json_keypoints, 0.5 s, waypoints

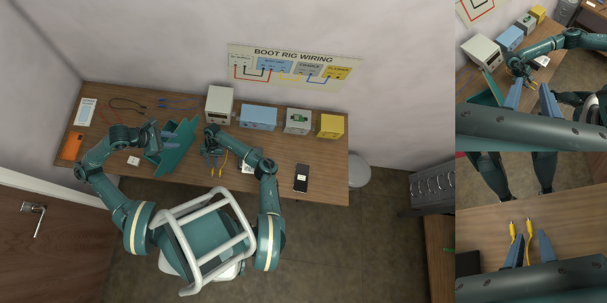R 389 36 52, -53 -3 -85, -4 100 0, 25. L 366 153 419, 28 -65 -71, -92 -38 -1, 31. Base. Camera 47 -77 1322, 31 3 -95, 12 -99 0
{"right": {"points": [451.6, 39.1, 153.6, 389.5, 13.7, 51.7, 387.6, 58.4, 51.5]}, "left": {"points": [332.3, 230.7, 503.5, 342.3, 142.8, 418.5, 389.1, 162.3, 419.0]}, "base": [0.0, 0.0, 0.000]}

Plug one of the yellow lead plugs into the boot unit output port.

{"right": {"points": [430.3, 34.4, 118.1, 369.1, 8.8, 15.7, 368.1, 53.5, 14.8]}, "left": {"points": [332.5, 230.3, 503.6, 342.4, 142.3, 418.6, 389.3, 161.9, 419.1]}, "base": [-0.1, 0.0, 0.000]}
